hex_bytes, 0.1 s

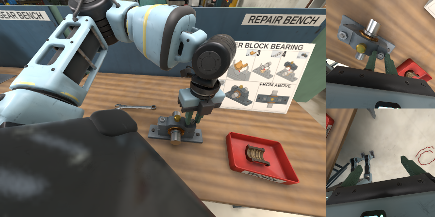R 393 149 -231, 0 100 0, 69 0 -72, 110. L 101 296 225, -1 100 0, 98 1 18, 24. Base. Head 46 47. Camera 404, 0 73 69, 100 0 0

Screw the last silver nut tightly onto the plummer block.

8008008008008008000008008008008047FE7F8E37800800800800800
